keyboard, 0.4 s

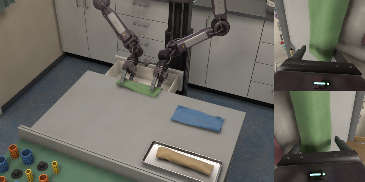R -83 1234 1630, -32 64 -70, -27 -77 -58, 107. L 83 1226 1560, -31 65 -70, 28 76 58, 93. Base. Camera 2069, -1 62 78, 100 1 0

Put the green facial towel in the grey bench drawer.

R> d2 r4 w7 x10 L> d2 r1 w5 x9
